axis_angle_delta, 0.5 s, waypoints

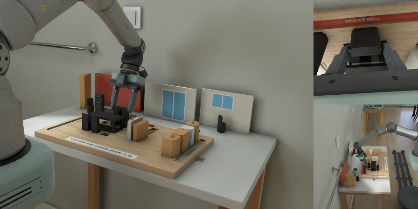R 614 115 70, -34 0 -94, 0 -100 0, 62. Base. Camera -236 -490 360, 85 46 -25, 49 -87 5

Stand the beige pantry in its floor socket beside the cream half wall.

position: 2.3 5.3 8.2; rotation: 0.32 -0.85 0.42 8.7; gripper: 4.2
